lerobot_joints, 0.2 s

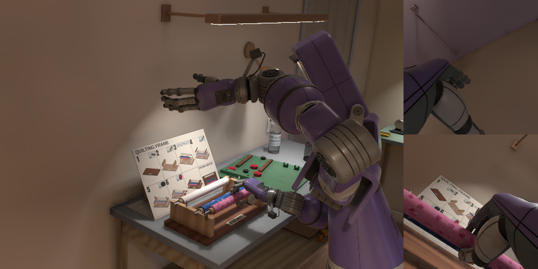R joints 1 20 -40 136 -67 -64 61, 389 -124 110, 74 -19 -64, 63 -14 77, 26, tips 16 25 124, 21 66 125, 4 66 126, -12 65 121. L joints 34 123 24 132 -112 69 0, 407 301 589, 96 -27 0, -26 -93 28, 96, tips 15 12 123, 21 -106 124, 4 -106 125, -13 -107 122. Torso joints 514. Base. Camera -84 1256 805, 39 -87 -30, -90 -42 4
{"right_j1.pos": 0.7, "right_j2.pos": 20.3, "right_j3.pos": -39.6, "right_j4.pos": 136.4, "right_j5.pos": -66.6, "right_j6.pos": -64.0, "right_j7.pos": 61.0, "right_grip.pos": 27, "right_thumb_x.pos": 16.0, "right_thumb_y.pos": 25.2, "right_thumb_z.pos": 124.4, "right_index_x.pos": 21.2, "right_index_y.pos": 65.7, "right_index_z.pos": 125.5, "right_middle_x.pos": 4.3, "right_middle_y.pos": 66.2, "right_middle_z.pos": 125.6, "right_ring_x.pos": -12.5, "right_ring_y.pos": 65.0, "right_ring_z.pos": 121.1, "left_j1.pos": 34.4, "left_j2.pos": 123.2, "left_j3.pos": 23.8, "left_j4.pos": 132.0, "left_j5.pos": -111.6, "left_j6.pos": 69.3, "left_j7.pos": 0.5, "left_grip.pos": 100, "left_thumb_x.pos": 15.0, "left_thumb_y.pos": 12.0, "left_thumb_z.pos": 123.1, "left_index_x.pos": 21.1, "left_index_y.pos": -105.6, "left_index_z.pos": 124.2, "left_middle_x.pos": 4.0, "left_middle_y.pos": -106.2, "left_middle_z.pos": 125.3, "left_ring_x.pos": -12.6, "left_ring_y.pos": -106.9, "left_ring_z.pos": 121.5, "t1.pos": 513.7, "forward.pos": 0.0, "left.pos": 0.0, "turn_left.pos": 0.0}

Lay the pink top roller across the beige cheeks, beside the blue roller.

{"right_j1.pos": 0.4, "right_j2.pos": 20.4, "right_j3.pos": -39.6, "right_j4.pos": 135.6, "right_j5.pos": -67.2, "right_j6.pos": -63.6, "right_j7.pos": 62.1, "right_grip.pos": 12, "right_thumb_x.pos": 15.9, "right_thumb_y.pos": 41.3, "right_thumb_z.pos": 120.4, "right_index_x.pos": 20.7, "right_index_y.pos": 56.8, "right_index_z.pos": 122.6, "right_middle_x.pos": 4.3, "right_middle_y.pos": 64.1, "right_middle_z.pos": 125.1, "right_ring_x.pos": -12.2, "right_ring_y.pos": 61.4, "right_ring_z.pos": 119.9, "left_j1.pos": 34.4, "left_j2.pos": 123.2, "left_j3.pos": 23.8, "left_j4.pos": 132.0, "left_j5.pos": -111.6, "left_j6.pos": 69.3, "left_j7.pos": 0.5, "left_grip.pos": 100, "left_thumb_x.pos": 15.0, "left_thumb_y.pos": 12.0, "left_thumb_z.pos": 123.1, "left_index_x.pos": 21.1, "left_index_y.pos": -105.6, "left_index_z.pos": 124.2, "left_middle_x.pos": 3.9, "left_middle_y.pos": -106.2, "left_middle_z.pos": 125.3, "left_ring_x.pos": -12.6, "left_ring_y.pos": -106.9, "left_ring_z.pos": 121.5, "t1.pos": 513.7, "forward.pos": -0.1, "left.pos": -0.1, "turn_left.pos": 0.0}
